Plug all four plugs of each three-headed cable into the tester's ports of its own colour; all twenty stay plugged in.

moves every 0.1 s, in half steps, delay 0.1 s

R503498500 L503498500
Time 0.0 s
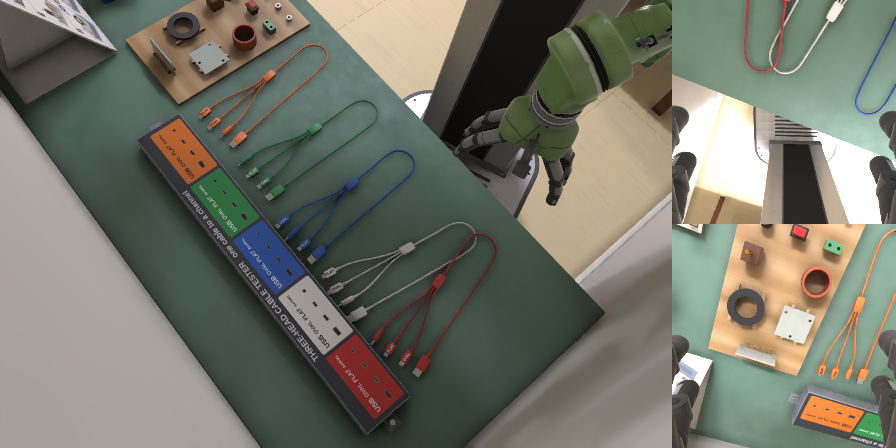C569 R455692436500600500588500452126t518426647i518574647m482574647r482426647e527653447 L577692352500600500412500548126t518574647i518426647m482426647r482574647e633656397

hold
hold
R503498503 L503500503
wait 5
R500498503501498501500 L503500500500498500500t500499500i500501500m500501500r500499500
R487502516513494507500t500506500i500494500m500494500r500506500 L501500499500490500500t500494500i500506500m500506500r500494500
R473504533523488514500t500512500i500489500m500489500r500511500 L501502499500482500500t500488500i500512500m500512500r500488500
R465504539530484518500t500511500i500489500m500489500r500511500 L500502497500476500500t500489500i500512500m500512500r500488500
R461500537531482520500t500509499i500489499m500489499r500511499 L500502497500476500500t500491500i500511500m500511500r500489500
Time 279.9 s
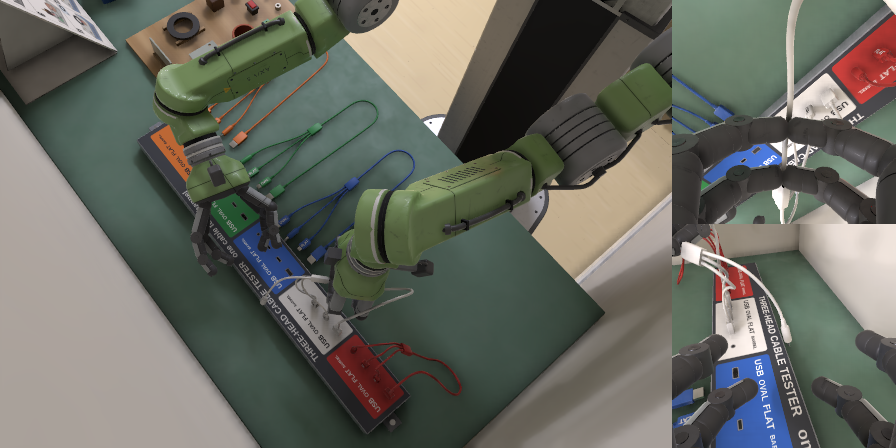C569 R480722326539542418410500457088t518454647i518558647m482528646r482472647e521676415 L518712311488599501490500400000t518508631i518495632m482493632r482506632e590668349

L503496500
hold
hold
hold
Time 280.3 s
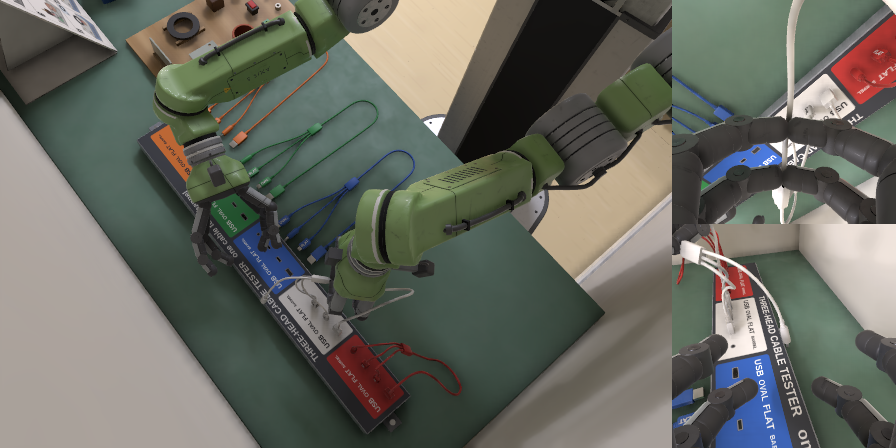C569 R480722326539542418410500457088t518454647i518558647m482528646r482472647e521676415 L518712311488599501490500400000t518508631i518495632m482493632r482506632e590668349

R515500476504494508500t500503500i500498500m500497500r500503500
R526500452509490519500t500509500i500492500m500495500r500505500
R532500439509488522500t500512500i500489500r500505500
R532504447509490519500t500512500i500489500m500495500r500505500
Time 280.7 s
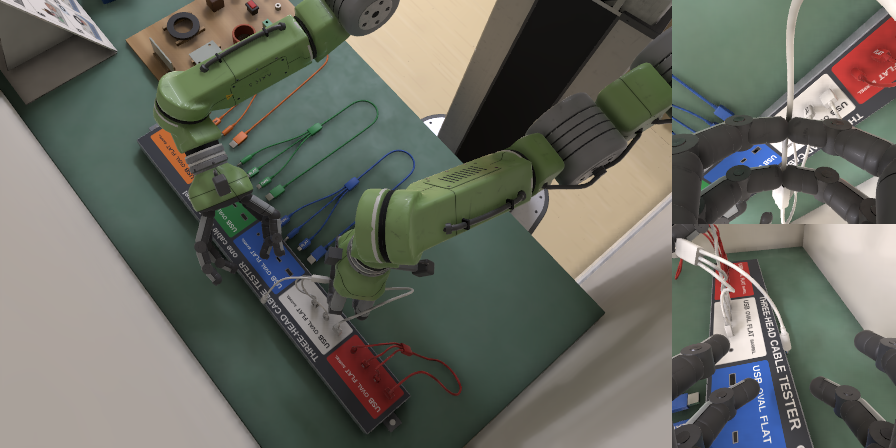C569 R483722319539548422412494452079t518459647i518553647m482525646r482475647e521675411 L518712311488599501490500400000t518508631i518495632m482493632r482506632e590668349

R528508456508492513500t500512500i500489500
R523510465506496509500t500512500i500488500 L503498502
R516510472501498506500t500511500i500488500
R513512479t500505500i500488500
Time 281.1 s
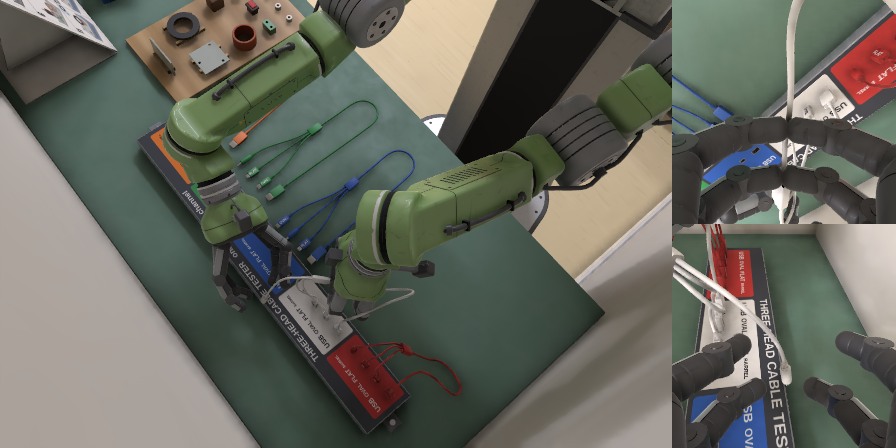C569 R488724310539555426415489448050t518474647i518540647m482521646r482479647e522675406 L518712311488599501490500400000t518508631i518495632m482493632r482506632e590668349

R508508489t500504500i500488500
R505502496i500488500
Rt500501500i500498500m500499500r500502500
Rt500510496i500488496m500485495r500515495
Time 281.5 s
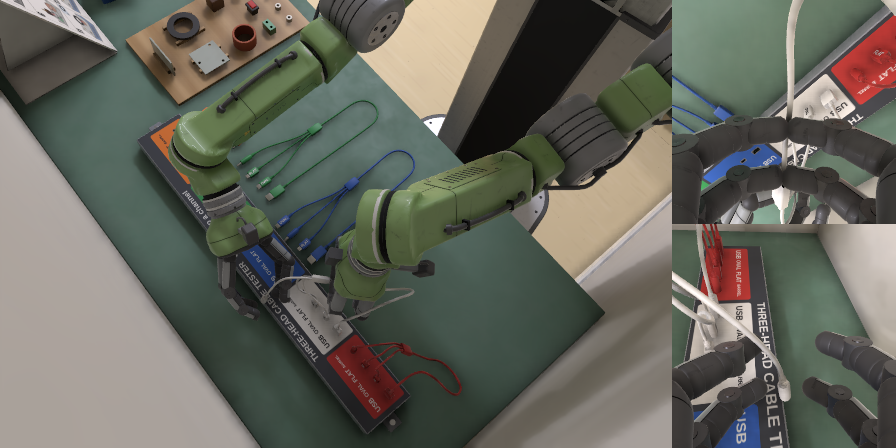C569 R489726308539555426416489448031t518480647i518526647m482521646r482479647e522675405 L518712311488599501490500400000t518508631i518495632m482493632r482506632e590668349

Rt501500500i500495500m500499500r500500501
R502494501t500498501m500502501r500497501
R500492503t500495502
hold
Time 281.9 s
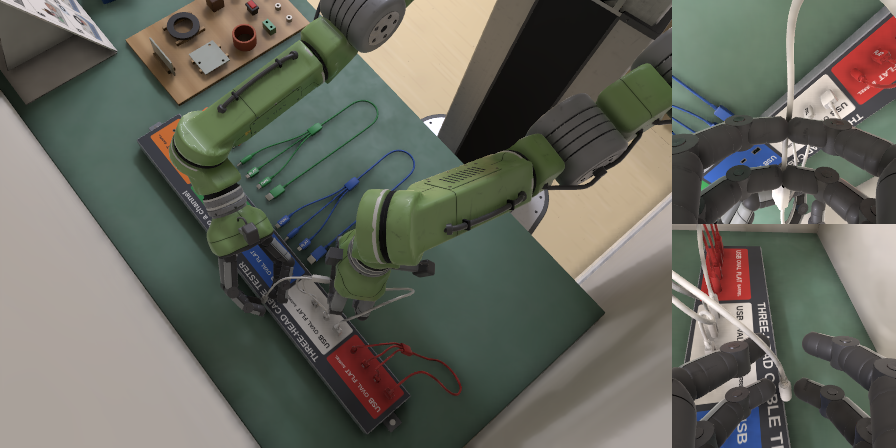C569 R489725308539555426416489448025t519481646i518521647m482518646r482482647e522675405 L518712311488599501490500400000t518508631i518495632m482493632r482506632e590668349

hold
hold
Rm500488500r500512500
hold
hold
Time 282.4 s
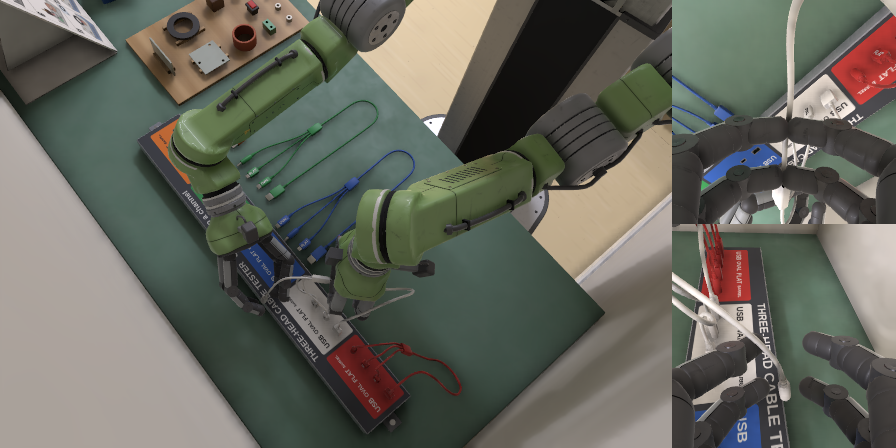C569 R489725308539555426416489448025t518480647i518521647m482513647r482487647e522675405 L518712311488599501490500400000t518508631i518495632m482493632r482506632e590668349

hold
Rm500495499r500506499
Rm500492498r500509497
Rm500490497r500512496
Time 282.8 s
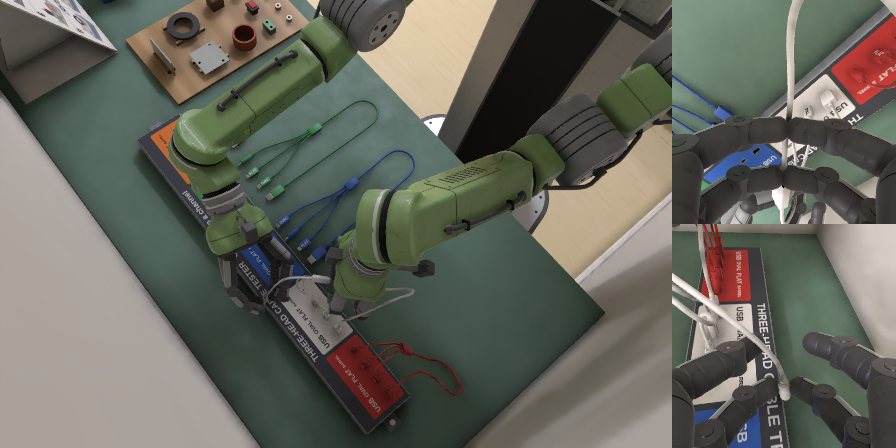C569 R489725308539555426416489448025t518480647i518521647m482511648r482489648e522675405 L518712311488599501490500400000t518508631i518495632m482493632r482506632e590668349

Rm500488495r500513494
Rm500486493r500515493
Rm500484492r500516492
hold
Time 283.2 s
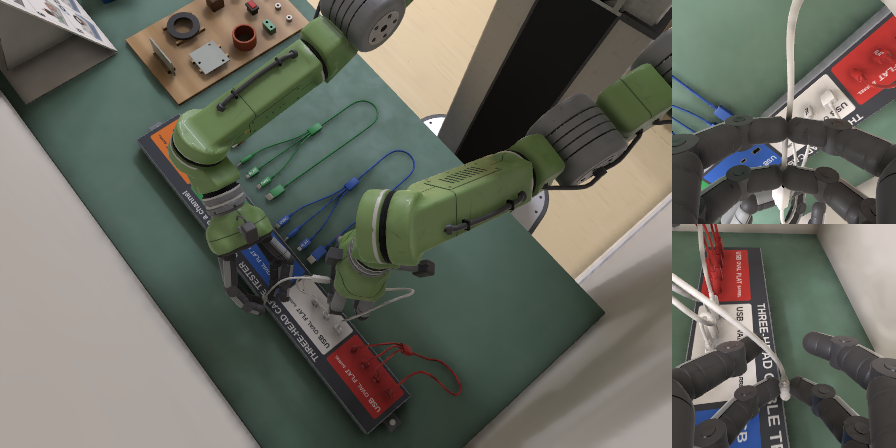C569 R489725308539555426416489448025t518480647i518521647m482510647r482490647e522675405 L518712311488599501490500400000t518508631i518495632m482493632r482506632e590668349

hold
R528490513500500490500 L516500492
R551484522498500479500 L530500483
R561490525498500479500 L539502477
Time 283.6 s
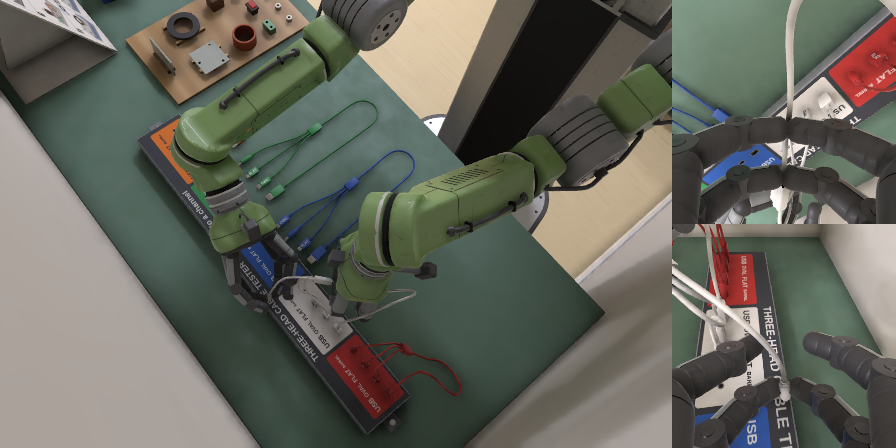C569 R494724311542552426415494448025t518480647i518521647m482510647r482490647e525676408 L521713309488599501490500400000t518508631i518495632m482493632r482506632e592669349

R557500520496500485500 L539500477
R547510514498500489500 L539502477t500492495
R533512509 L535502476
R519506504 L523502485
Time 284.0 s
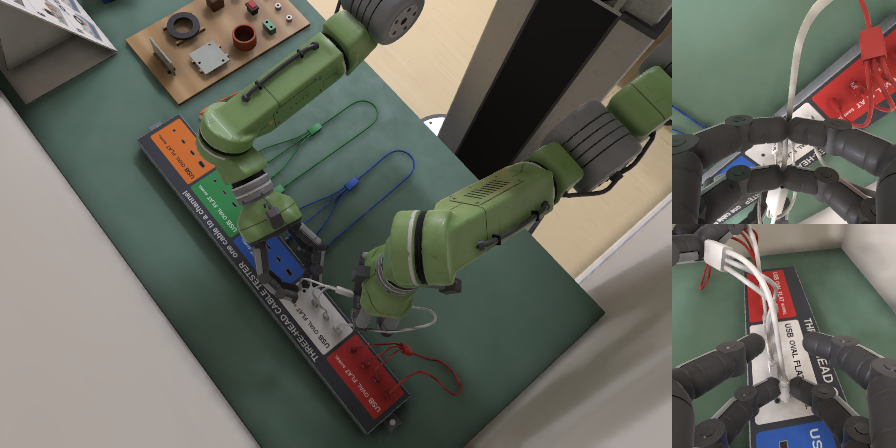C569 R503725314546548425414501448025t518480647i518521647m482510647r482490647e530679412 L529713304488599501490500400000t518508631i518495632m482493632r482506632e597670348

hold
R502498501498498499500
hold
R502498501
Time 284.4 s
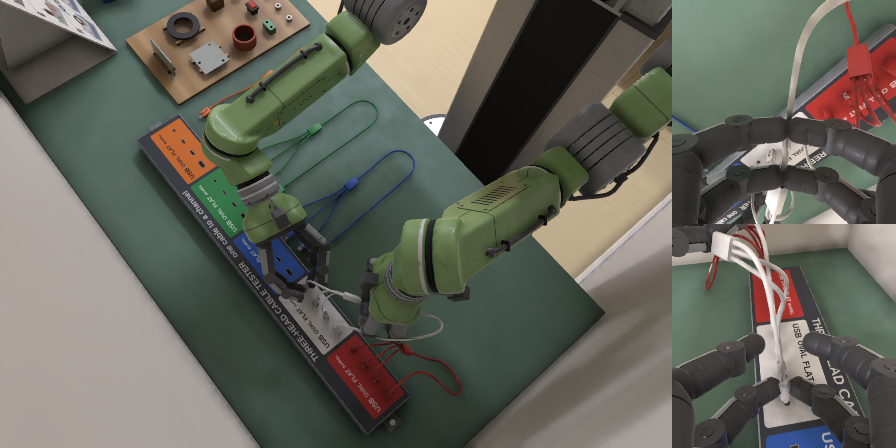C569 R504725314547547425415501448025t518480647i518521647m482510647r482490647e531679412 L529713303488599502490500400000t518508631i518495632m482493632r482506632e597670347

hold
R500502503495500496500
R499504504490500493500
R499504504492500494500
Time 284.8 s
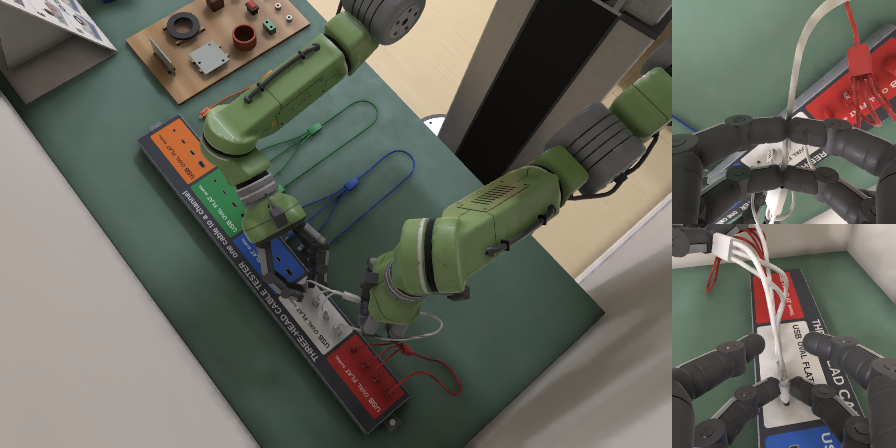C569 R504726314548543424415502447025t518480647i518521647m482510647r482490647e530679412 L530713303488599502490500400000t518508631i518495632m482493632r482506632e597670347

hold
hold
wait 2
R501500498
hold
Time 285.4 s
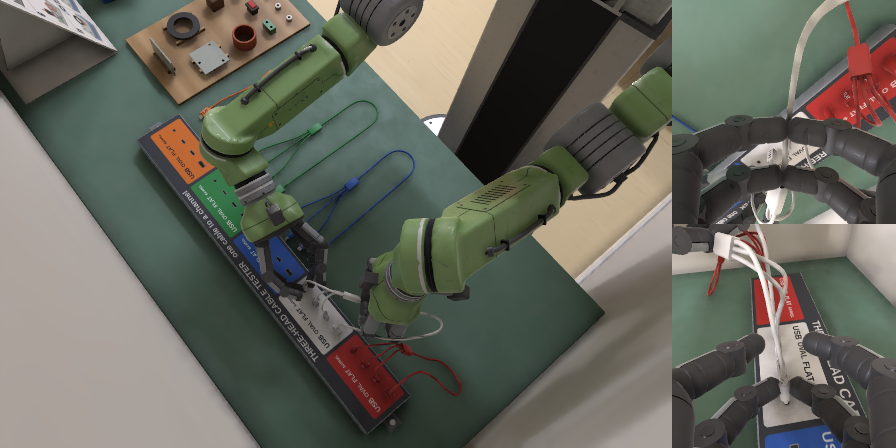C569 R504726314548542423415502448025t518480647i518521647m482510647r482490647e529680412 L529713303488599501490500400000t518508631i518495632m482493632r482506632e597670347

hold
R502500501
R503502502
R503504502
